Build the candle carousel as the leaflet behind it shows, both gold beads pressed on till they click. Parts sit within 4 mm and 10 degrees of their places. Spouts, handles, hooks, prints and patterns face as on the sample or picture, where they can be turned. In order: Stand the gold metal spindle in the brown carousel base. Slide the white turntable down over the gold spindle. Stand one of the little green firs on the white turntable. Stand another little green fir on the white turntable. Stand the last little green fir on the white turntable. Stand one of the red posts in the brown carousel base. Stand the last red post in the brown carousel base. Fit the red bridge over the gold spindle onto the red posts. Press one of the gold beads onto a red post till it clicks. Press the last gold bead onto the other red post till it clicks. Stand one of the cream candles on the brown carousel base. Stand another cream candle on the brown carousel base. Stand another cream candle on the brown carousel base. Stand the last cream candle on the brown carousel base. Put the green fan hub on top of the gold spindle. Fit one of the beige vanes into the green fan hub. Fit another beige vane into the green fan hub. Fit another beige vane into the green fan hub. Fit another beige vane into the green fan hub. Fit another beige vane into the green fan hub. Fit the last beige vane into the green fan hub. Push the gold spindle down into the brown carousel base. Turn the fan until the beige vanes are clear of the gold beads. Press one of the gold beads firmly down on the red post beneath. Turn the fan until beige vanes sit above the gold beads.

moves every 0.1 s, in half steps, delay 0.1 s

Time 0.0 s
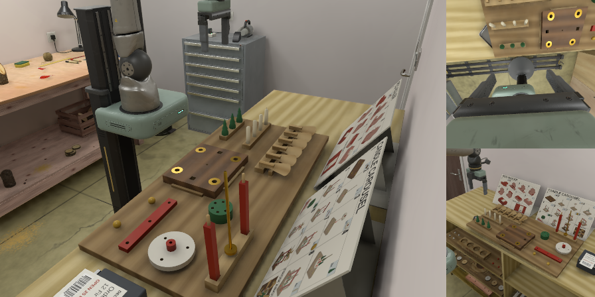C529 R494554505500600500451500413110e418484552

hold
B500496500
B500486500
B500472500
B500459500
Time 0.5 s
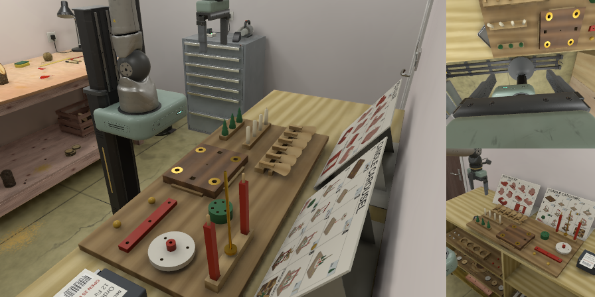C529 R492554502500600500451500413110e417484550

B500449500
B500443501
B500440501
B500440500
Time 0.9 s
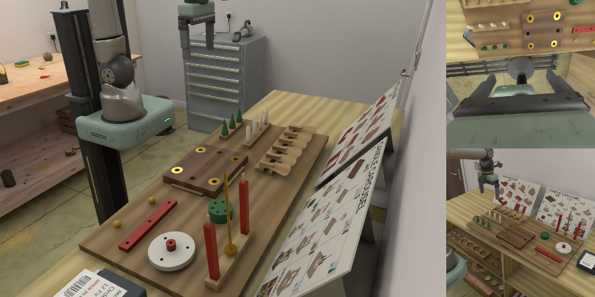C529 R481554482500600500451500413110e406484532

B500444500
B500451500
B500461500
B500473500
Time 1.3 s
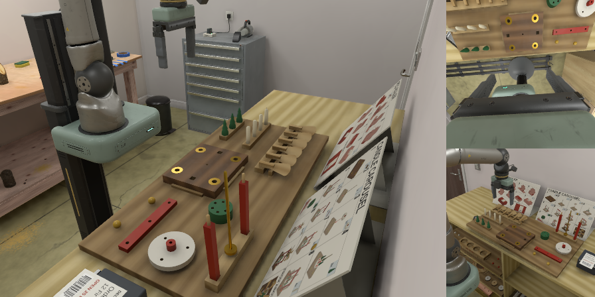C529 R470554461500600500451500413110e394484510

B500486500
hold
hold
hold
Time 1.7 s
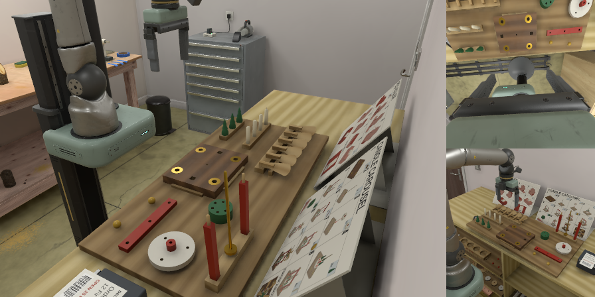C529 R467554457500600500451500413110e391484503

hold
hold
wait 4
R505508476499500497460
R511516451498500495460
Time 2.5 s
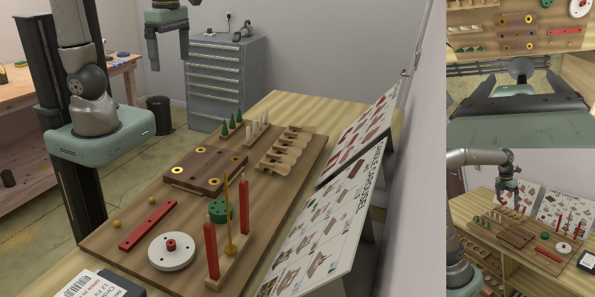C529 R467554457500600500451500413110e391484504

R519526426497500492460
R522532408496502490464
R524536398494502487500
R523536395494500487500
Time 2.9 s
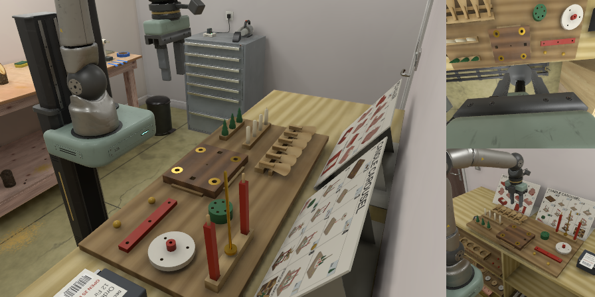C529 R471559442505600498451501413034e399484500

R522534397494500489500
R524534398492500488500
R524534398493500486500
R522534397494502487500
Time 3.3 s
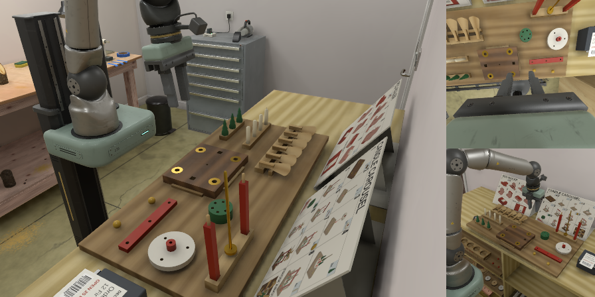C529 R475566422513599495451502413034e412487491

R525536396494502489500
R526536398494500489500
R526536398494498487500
R530538400494500487500
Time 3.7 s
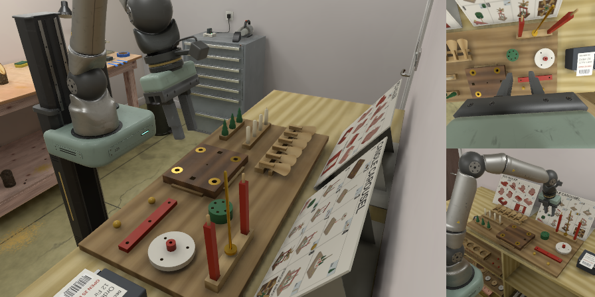C529 R481575396523597490451502413034e424493478

R536542405494500489500
R542544418495500491500
R540538443496500494500
R537530467
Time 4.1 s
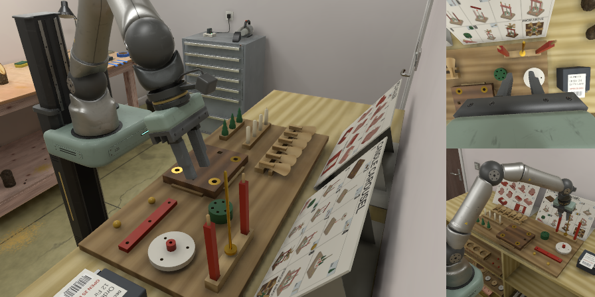C529 R488584376530595487451503413034e433504462

R522514487499500497500
R508504497
hold
hold
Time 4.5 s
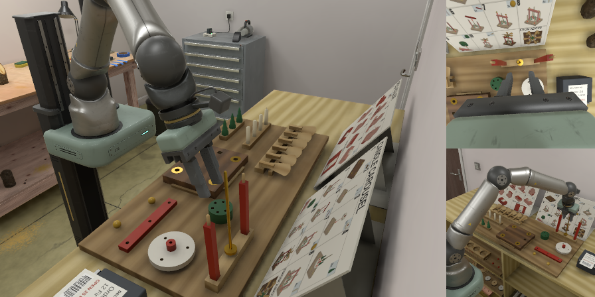C529 R493588371531594486451503413034e436508458

hold
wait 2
R499500502
hold
hold
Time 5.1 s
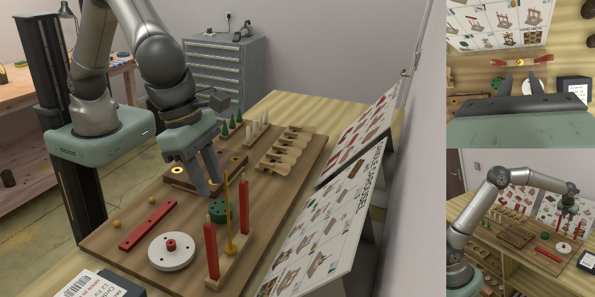C529 R493588372531594486451503413034e436508458

hold
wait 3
R510506497
R520514493
R530522489
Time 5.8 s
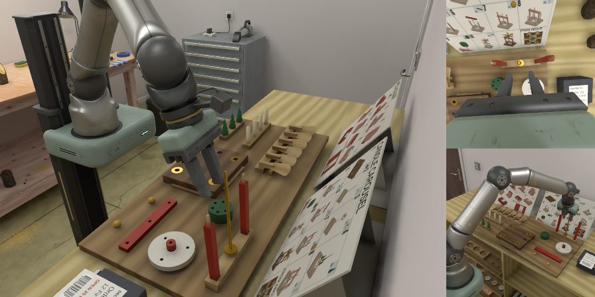C529 R495589371532594486451503413034e436509458

R531524487
R527520487
R519514490500500500500
hold
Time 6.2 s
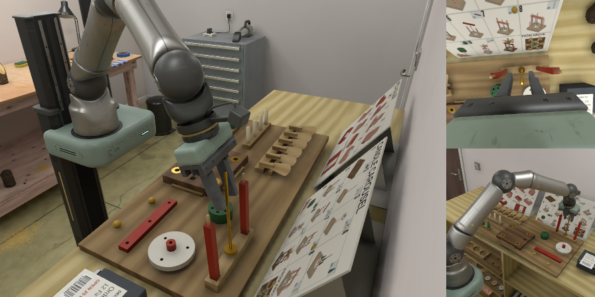C529 R501594369531594486451503413034e440514454

hold
R500500500500500500466
hold
hold
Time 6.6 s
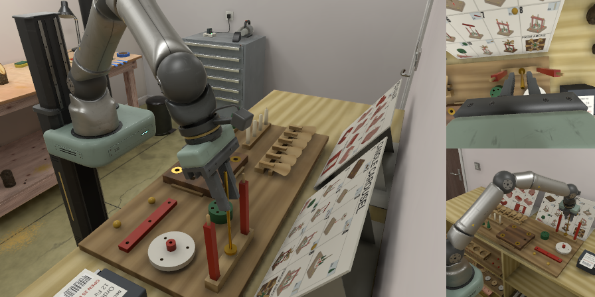C529 R501594368531594486451503413009e441515453

hold
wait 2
R498476499
R498454499
R496438509
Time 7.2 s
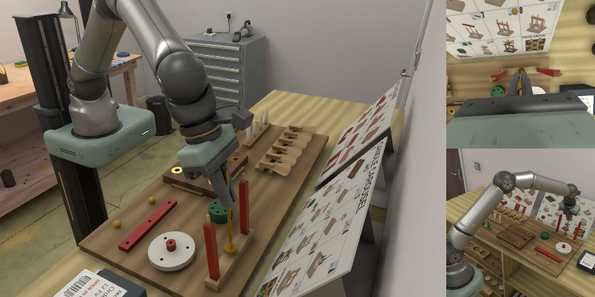C529 R501592368531594486451503413005e441515454

R492438525
R485448552
R481466579
R481478596
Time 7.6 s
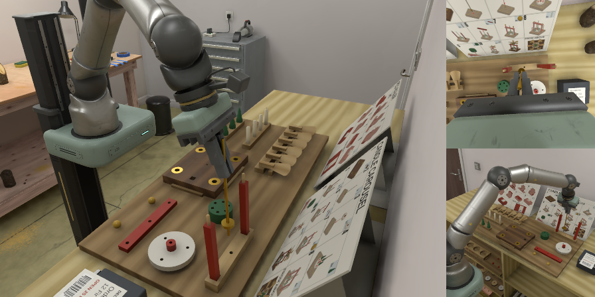C529 R499580374531594486451503413005e437508460

R480484602501498503500
R480488604
R481492605
R483494605502500501500
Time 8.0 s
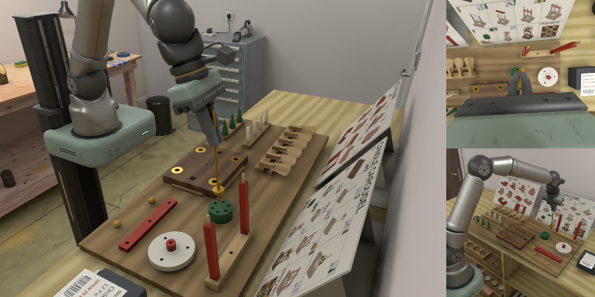C529 R495576396531594486452503412005e428495476

R484496604
R484496604
R484498604501500503500
R486502604
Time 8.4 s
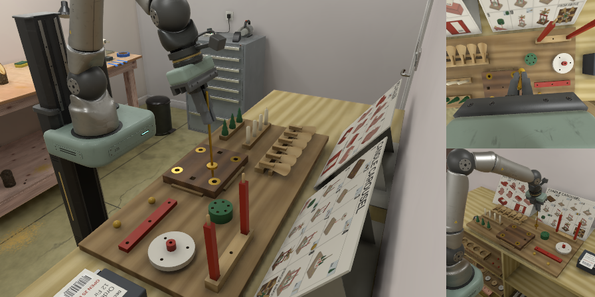C529 R491575419531594486452503412005e416488490

R487508602
R487516590502500501500
R490528574
R495536545
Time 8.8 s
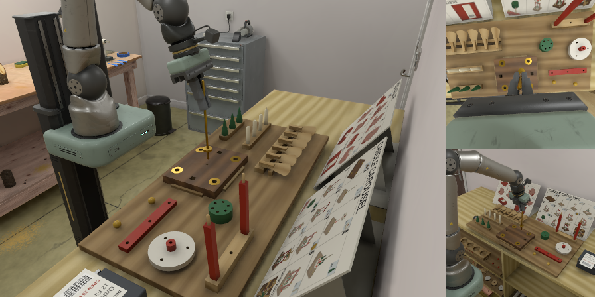C529 R489576439530595487452503413005e405485498

R497536523
R500524506
hold
hold
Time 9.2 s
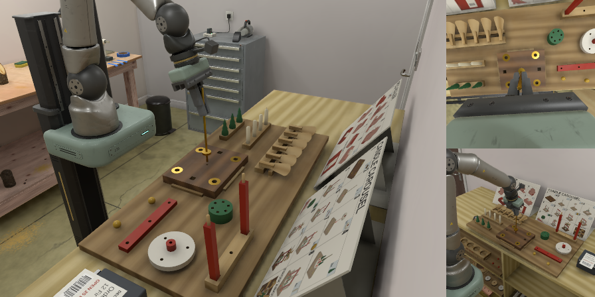C529 R488584447529595487452503413005e405485499

hold
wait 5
R500502500
R501508503501502503500
R501512503
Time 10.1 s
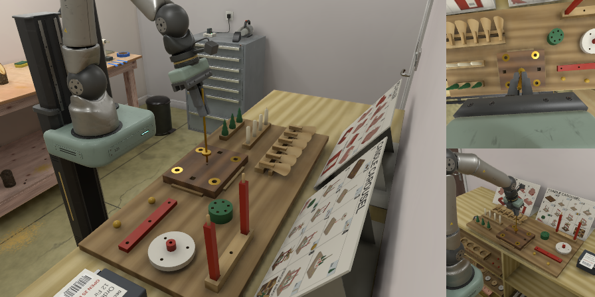C529 R488584447529595487452503413005e405485499

R500512500
R498510499
R500510500
R500510500
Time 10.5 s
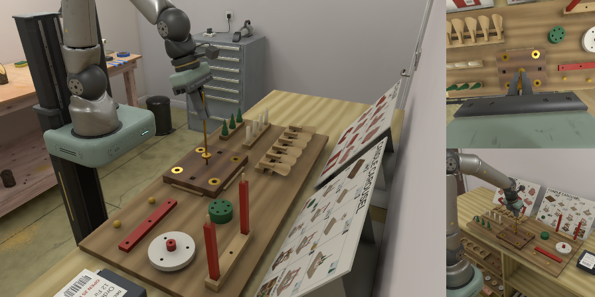C529 R488587447528595487451503413005e406485498

R500510500
R500510500
R499510502
R499512502
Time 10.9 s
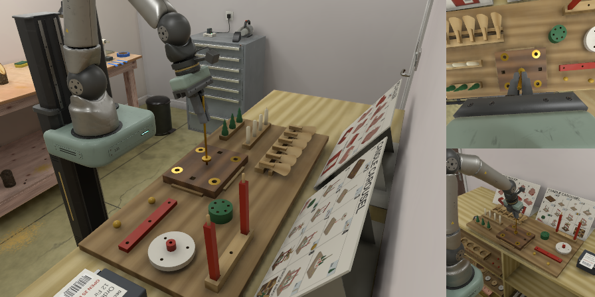C529 R488589447528595487451503413005e408485498

R499510502
hold
hold
R500500500500500500525
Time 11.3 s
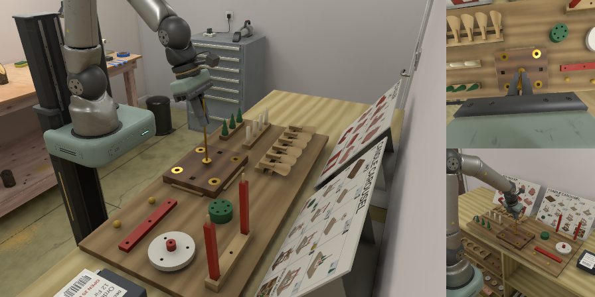C529 R488591447528595487451503413005e409485497

hold
hold
hold
hold
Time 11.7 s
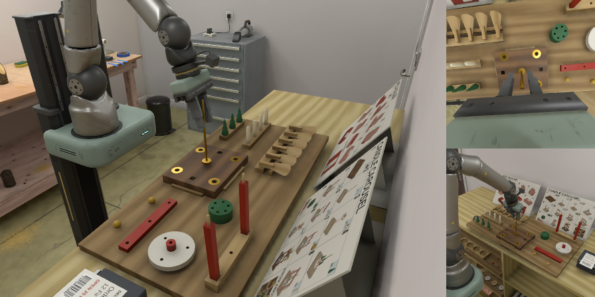C529 R488591447528595487451503413030e409485497

hold
R481490510
R463480517
R452474517500498500500
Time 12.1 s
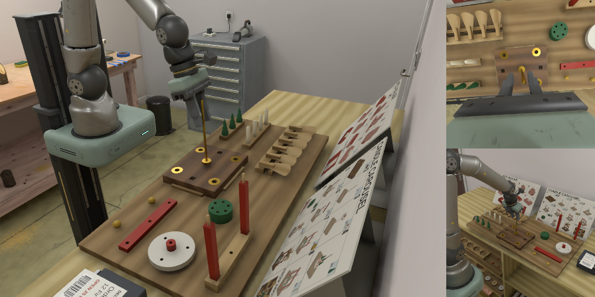C529 R485590449528595487451503413030e407485498

R452478507500496500500
R460492477499490497500
R469506442496484494513
R480518416496480494500
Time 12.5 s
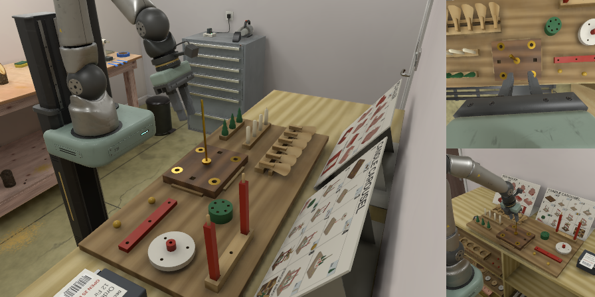C529 R476586447531594488456503410031e396484501

R484522407497478492500
R486524402497476490500
R486524402497476492500
R488526400495476491500e565522440
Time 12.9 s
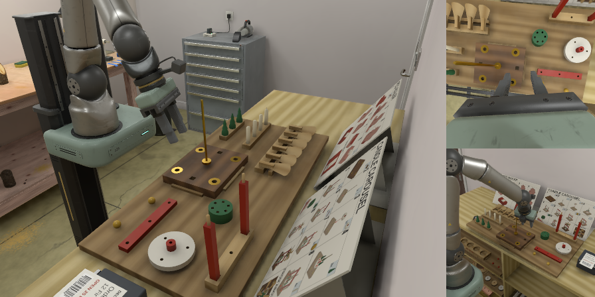C529 R472591426538592492471504404043e406485494

R490526401496476490500
R490526403497476490500
R490526403497476490500
R491528404498476488500
